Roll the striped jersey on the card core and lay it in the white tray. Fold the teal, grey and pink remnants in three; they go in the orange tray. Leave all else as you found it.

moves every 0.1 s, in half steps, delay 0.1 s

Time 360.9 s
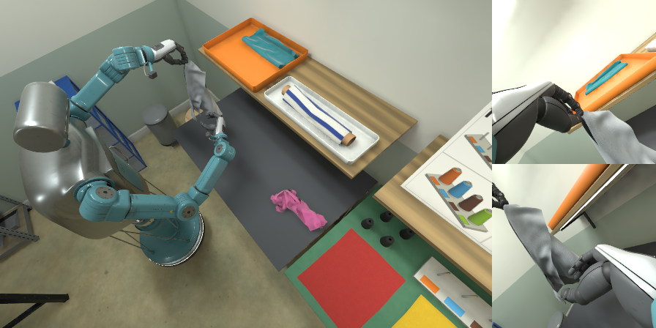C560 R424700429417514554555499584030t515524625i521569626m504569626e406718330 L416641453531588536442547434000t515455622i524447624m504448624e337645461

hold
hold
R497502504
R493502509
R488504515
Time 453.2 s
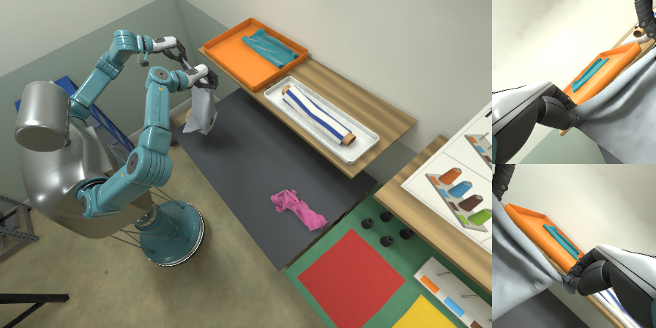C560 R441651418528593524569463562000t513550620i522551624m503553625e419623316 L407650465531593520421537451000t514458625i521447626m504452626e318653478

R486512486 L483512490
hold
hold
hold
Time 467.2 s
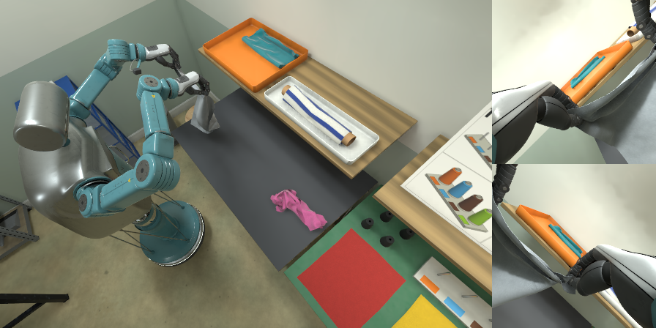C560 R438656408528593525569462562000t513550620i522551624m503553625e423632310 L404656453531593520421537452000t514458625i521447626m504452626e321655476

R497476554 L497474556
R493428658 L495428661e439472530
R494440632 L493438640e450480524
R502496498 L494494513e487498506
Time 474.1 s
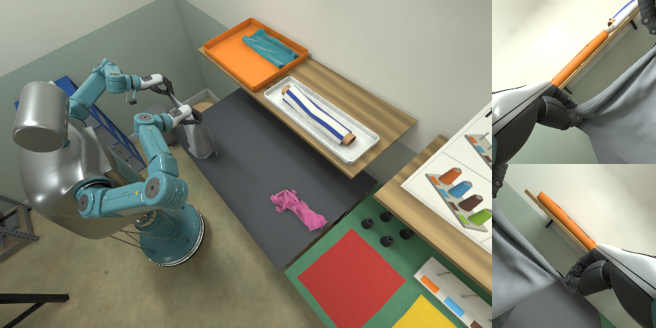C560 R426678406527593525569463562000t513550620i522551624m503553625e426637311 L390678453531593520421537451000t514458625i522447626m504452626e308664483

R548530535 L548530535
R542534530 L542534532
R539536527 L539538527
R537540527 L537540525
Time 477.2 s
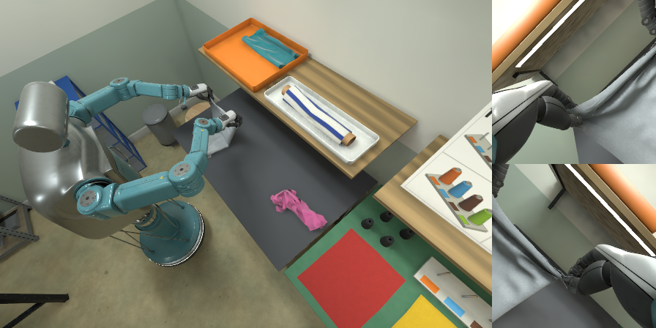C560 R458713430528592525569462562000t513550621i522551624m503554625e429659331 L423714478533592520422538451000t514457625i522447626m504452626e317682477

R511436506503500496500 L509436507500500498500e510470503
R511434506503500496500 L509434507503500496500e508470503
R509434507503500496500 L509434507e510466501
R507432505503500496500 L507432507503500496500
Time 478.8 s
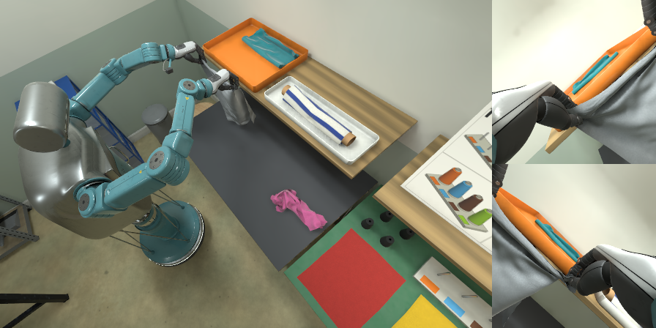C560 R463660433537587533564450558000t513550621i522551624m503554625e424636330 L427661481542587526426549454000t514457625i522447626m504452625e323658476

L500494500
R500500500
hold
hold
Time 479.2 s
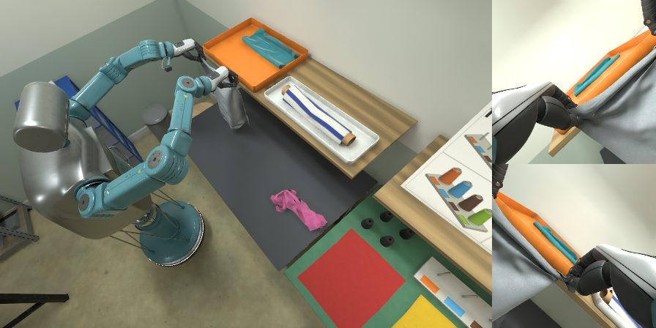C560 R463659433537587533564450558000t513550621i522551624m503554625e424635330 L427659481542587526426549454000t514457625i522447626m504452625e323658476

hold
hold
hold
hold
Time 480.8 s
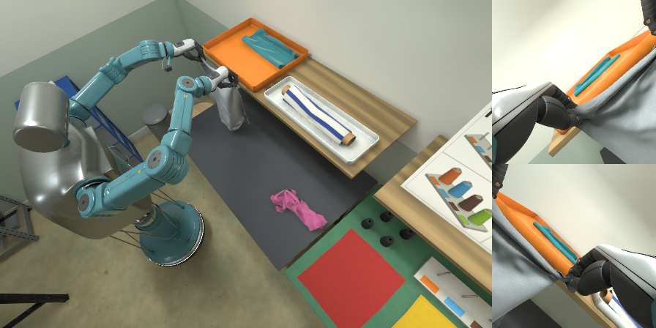C560 R463659433537587533564450558000t513550621i522551624m503554625e424635330 L427659481542587526426549454000t514457625i522447626m504452625e323658476

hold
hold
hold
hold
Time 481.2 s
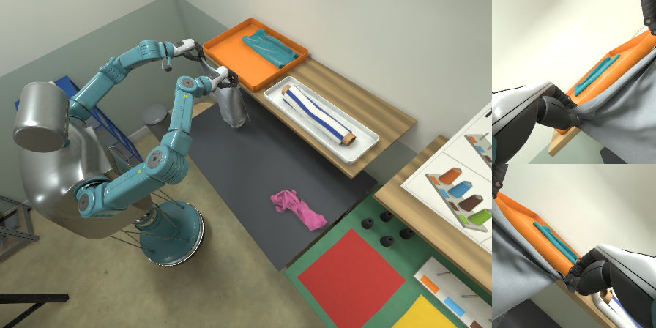C560 R463659433537587533564450558000t513550621i522551624m503554625e424635330 L427659481542587526426549454000t514457625i522447626m504452625e323658476

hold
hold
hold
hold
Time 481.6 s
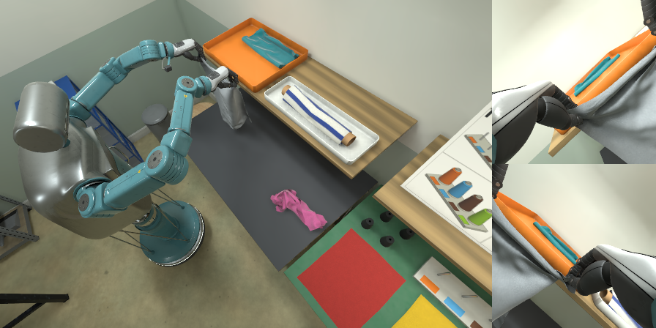C560 R463659433537587533564450558000t513550621i522551624m503553625e424635330 L427659481542587526426549454000t514457625i522447626m504452625e323658476

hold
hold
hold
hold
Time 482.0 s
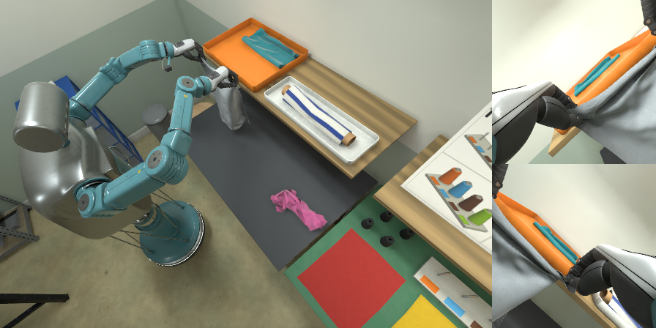C560 R463659433537587533564450558000t513550621i522551624m503553625e424635330 L427659481542587526426549454000t514457625i522447626m504452625e323658476

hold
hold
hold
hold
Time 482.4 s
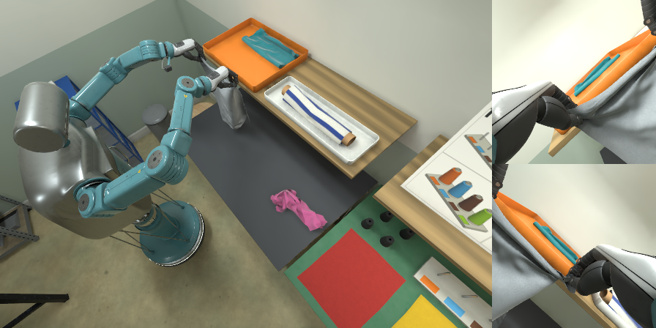C560 R463659433537587533564450558000t513550621i522551624m503553625e424635330 L427659481542587526426549454000t514457625i522447626m504452625e323658476

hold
R500510500 L500510500
R500522500500500502500 L500522500
R500534500 L500534500
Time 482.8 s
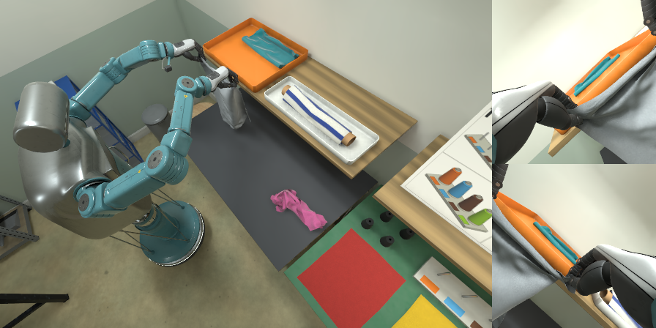C560 R463660433537587533564450558000t513550621i522551624m503553625e424636330 L427661481542587526426549454000t514457625i522447626m504452625e323659476

R498540498497500504500 L498540498500498502500
R497542496497500506500 L497542496497498506500
R495538491495500505500 L495538489497500506500
R489534480495500505500 L489534478497500508500
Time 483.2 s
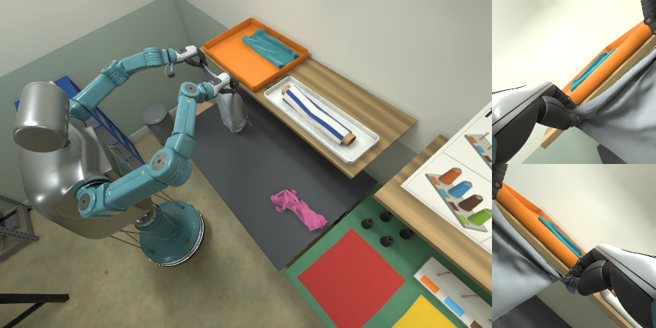C560 R462669433535588532566453559000t513550621i522551624m503553625e426640329 L427669480540588525426547453000t514457625i522447626m504452625e322663476

R480528469495500507500 L480528469495500507500
R475524460493500507500e503496464 L475524458495500507500
R472522456493500507500e501492462 L474524454495500509500e498500502
R472524456493500507500 L473526458495500509500e498498502
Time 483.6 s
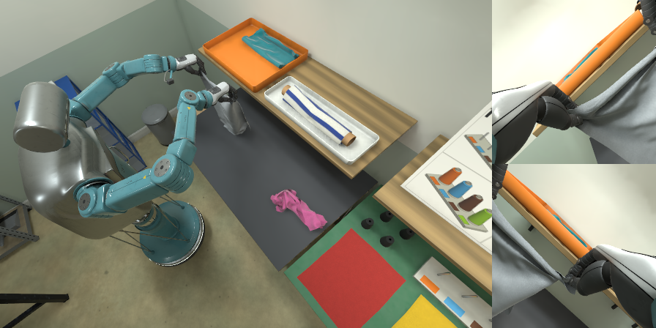C560 R458675426531591528568459561000t513550621i522551624m503554625e427640323 L422675473535591522423542452000t514457625i522447626m504452626e322665477

R475528460493500509500 L475526462495500509500
R477530465493500509500 L477532465495500509500
R478532465493500509500 L478532465495500509500
R478534465493500509500 L478534465495500509500
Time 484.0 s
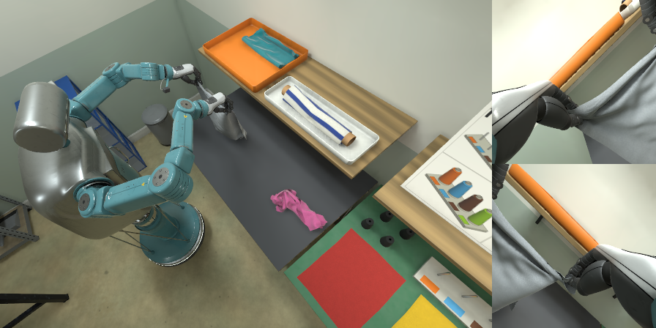C560 R452681417526594523570465562000t513550621i522551624m503554625e427641316 L417681465530594519421535450000t514457625i522447626m504452626e321666477

R478536467493500509500 L478534467495500509500
R478536471493500507500 L478536471495500509500
R477536475493500507500 L477536475495500509500
R475538478493500507500e499500492 L475538478495500509500
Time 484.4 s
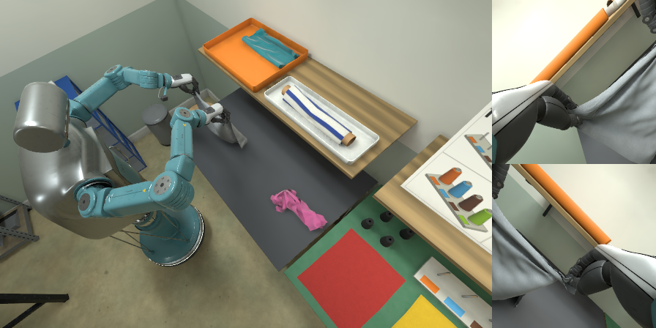C560 R448688410520596519572472564000t513550621i522551624m503554625e428644312 L412689458524596515419528449000t514457624i522446626m504452626e321669477

R472538482493500507500e501504494 L472538480495500509500
R472536484493500507500e503510494 L472538482495500509500
R472540482493500509500e503510496 L472540482495500507500
R472540482493500507500 L474540482495500507500
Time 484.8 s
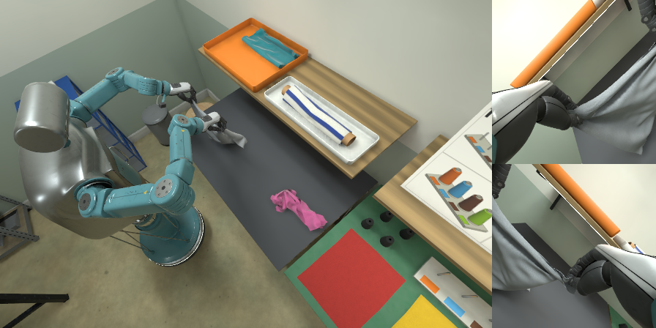C560 R442696406515598514573479565000t513550620i522551624m503554625e428645311 L406697453518598511417521448000t514457624i522446626m504452626e319673478

R472540484493500507500 L474540484495500507500
R474542484493500507500 L474540484495500507500e487512504
R474542484495500507500 L474542484495500507500
R476538485495500505500 L476540485495500507500
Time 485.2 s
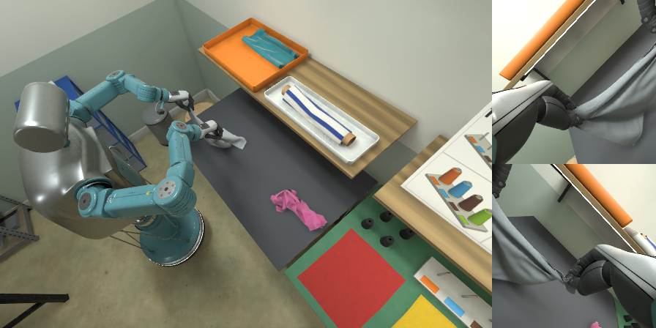C560 R436705402510599509574486566000t513550620i522551624m503554625e429648310 L401705450513599508417515447000t514457624i522446626m504452626e317676478

R480536487495500505500 L480536487497500508500
R483528490495500505500 L483528490497500506500
R489520492 L489520494497500504500
R494510497 L492510497
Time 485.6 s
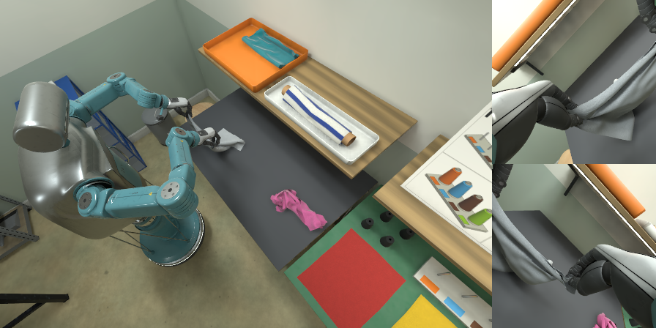C560 R432712399507600506574491566000t513550620i522551624m503554625e429650310 L396712447509599505416510447000t514457624i522446626m504452626e316680478

hold
L500500500
hold
hold
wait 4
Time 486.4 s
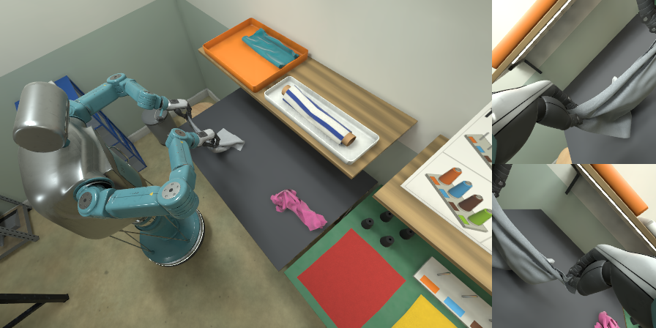C560 R431713399507600506574491566000t513550620i522551624m503554625e430651311 L396713446508600505416510447000t514457624i522446626m504452626e316680478

R495506495 L495506495500500502500
R487514490498500502500 L489514490
R480522487497500504500 L482522485497502504500
R476528485497500504500 L476528483497500504500
R472534480496500503500e503510496 L472534480497500504500
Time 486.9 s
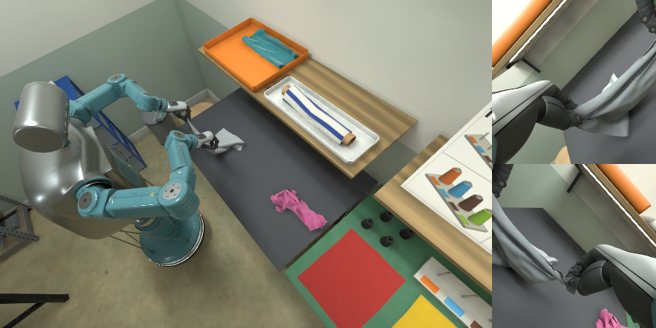C560 R428716397505600505574493566000t513550620i522551624m503554625e430653310 L393717444506600504415507447000t514457624i522446626m504452626e315682478

R471540478495500505500e502514498 L471538478497500506500
R468542480e502516502 L469540476497500506500
R468542480496500503500 L469542476497500506500
R468542480495500505500 L471542478497502506500
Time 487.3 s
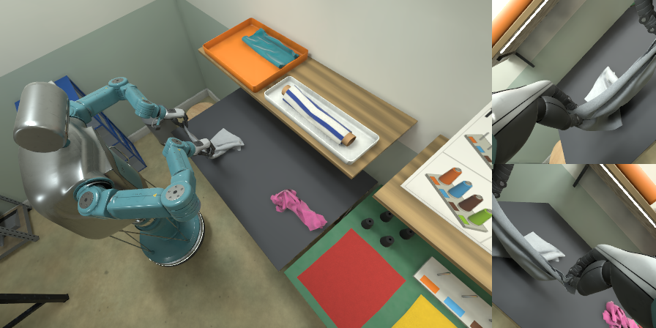C560 R422725392503600503574496567000t513550620i522551624m503554625e430656310 L387725439503600502415504447000t514457624i522446626m504452626e313687477

R470542480495500505500 L471542478497502506500
R473542478 L473542478497500504500e492518497
R471544478 L471544478
R470544480 L472544480
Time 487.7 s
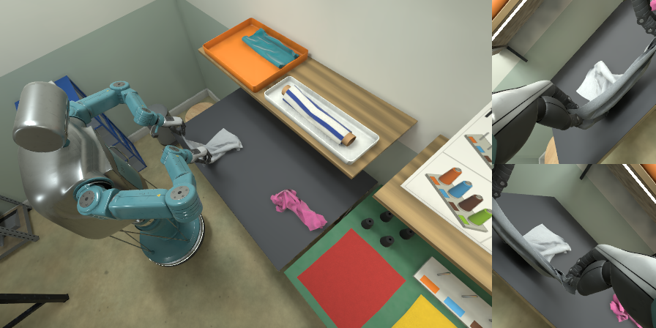C560 R415734388500600500574500567000t513550620i522551624m503554625e431662311 L381734434500600500415500447000t514457624i522446626m504452626e311691477

R472544480 L472544482
R474546482e501528506 L472546482
R474546482e501528506 L474546482
R476544483e499530504 L476542483
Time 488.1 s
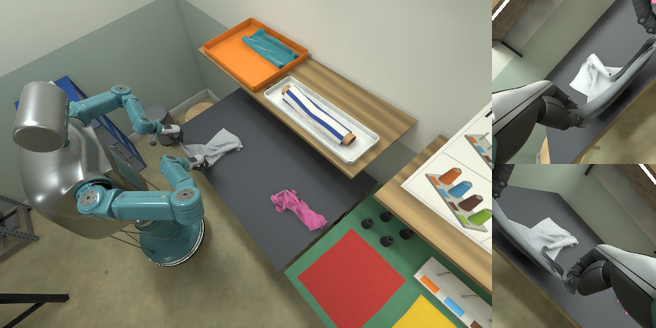C560 R410743384500600500574500567000t513550620i522551624m503554625e431668312 L375743430500600500415500447000t514457624i522446626m504452626e308698475

R478538483e500528500 L480538485
R483530488 L483530488
R489522492 L489522492
R495512495 L495512495
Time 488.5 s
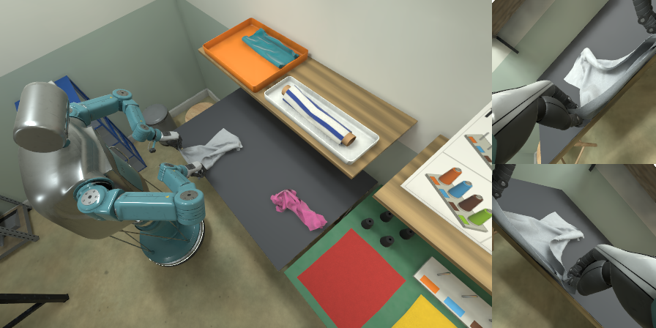C560 R405751381500600500574500567000t513550620i522551624m503554625e430674312 L371751427500600500415500447000t514457624i522446626m504452626e306701474

hold
R500500500
hold
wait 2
R506504497 L504502497
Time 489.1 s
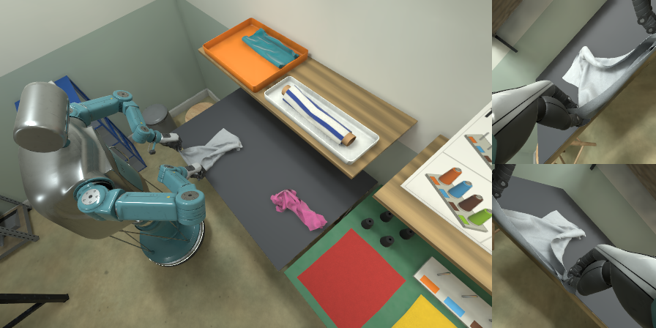C560 R405752380500600500574500567000t513550620i522551624m503554625e430674312 L370752427500600500415500447000t514457624i522446626m504452626e306702473

R513508492 L509506491
R522512487 L516510486
R528514484 L523512481
R533516482 L527512479e531506482
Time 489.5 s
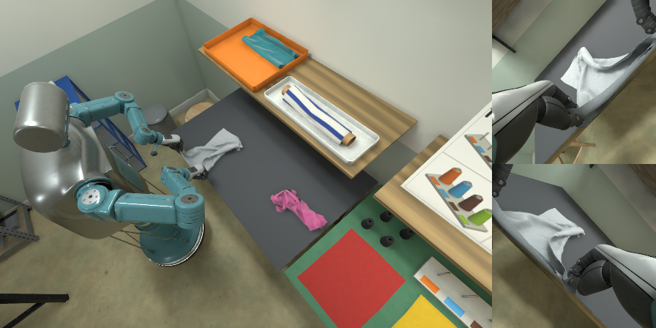C560 R409754378500600500575500567000t513550620i522551624m503554625e430674308 L374754424500600500415500447000t514457624i522446626m504452626e310704471

R537518481e492510457 L531512478e533504480
R539518481 L533512478
R539518481 L533510478
R539518483 L535510480500500498500
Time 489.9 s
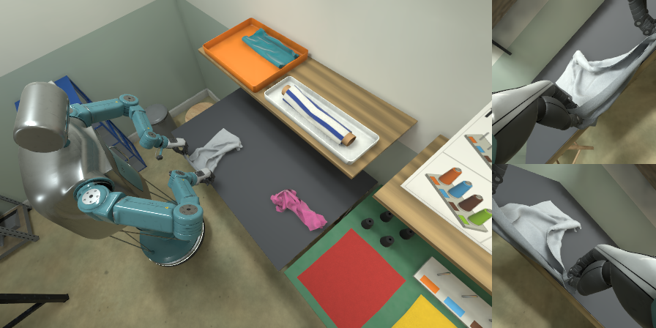C560 R417758374500600500574500567000t513550620i522551624m503554625e429675300 L381756420500600500415500447000t514457624i522446626m504452626e316705466

R541518483502498498500 L537510481
R542516485 L539510481503500496500
R542514485 L541508483
R544512490 L540506487501500496500
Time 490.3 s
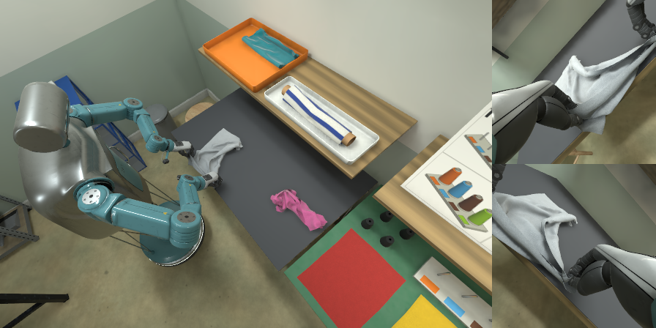C560 R426761371500600501574499567000t513550620i522551624m503554625e427675294 L389758416501600502415502447000t514457624i522446626m504452626e322707461

R543510494502502498500e494506483 L540504491501500496500e525496481
R541508497e495508489 L537502493e524494483
R536506499500500498500e499502496 L533502496502500498500e520494487
R530502502 L526502499
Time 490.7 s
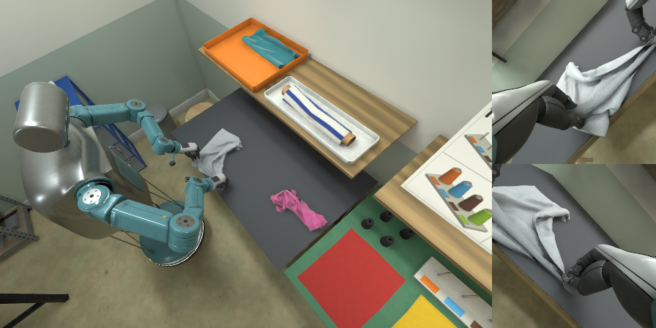C560 R435763370501600502574498567000t513550620i522551624m503554625e426676292 L397759414503600502415504447000t514457624i522446626m504452626e327706457

R522500503 L518500500500500498500
R512500502 L510500501
hold
hold
